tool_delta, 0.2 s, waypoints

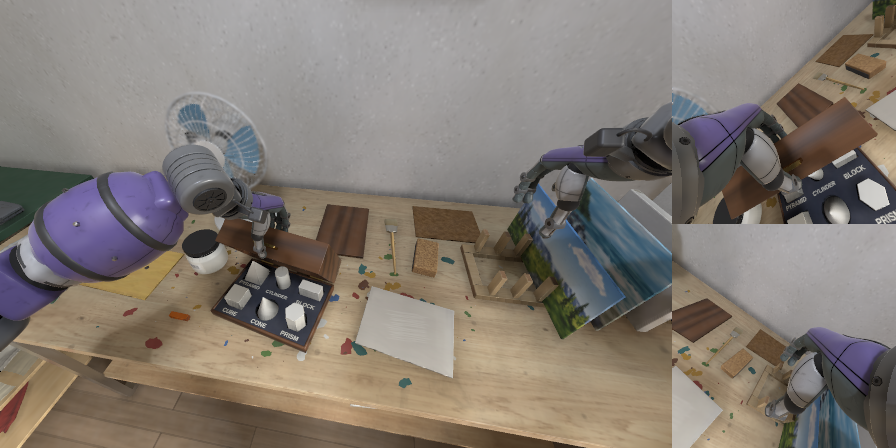R 321 262 310, -1 100 0, 14 0 99, 69, tips 15 5 125, 24 89 126, 7 89 126, -10 40 66. L -132 384 363, -2 100 -5, -36 -5 -93, 63, tips 15 -8 124, 21 -86 126, 4 -86 126, -12 -86 121. Base. Head 0 43. Camera 721, 0 68 73, 100 0 0

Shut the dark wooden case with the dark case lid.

R500500500500500500501t500500500i500500500m500500500r500500499 L500513505507500500501t500501500i500500500m500500500r500499500
